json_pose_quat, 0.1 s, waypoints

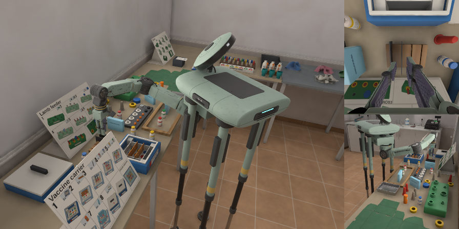R 392 531 114, -1 0 -100, -61 79 1, 24. Base. Camera -730 871 949, 68 -50 -53, -55 -83 7
{"arm": {"position": [0.392, 0.531, 0.114], "rotation": [0.003, 0.325, -0.946, -0.002], "gripper": 0.024}, "base": [0.000, 0.000, 0.000]}

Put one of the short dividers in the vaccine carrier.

{"arm": {"position": [0.392, 0.531, 0.074], "rotation": [0.004, 0.322, -0.947, -0.002]}, "base": [0.001, 0.000, 0.000]}
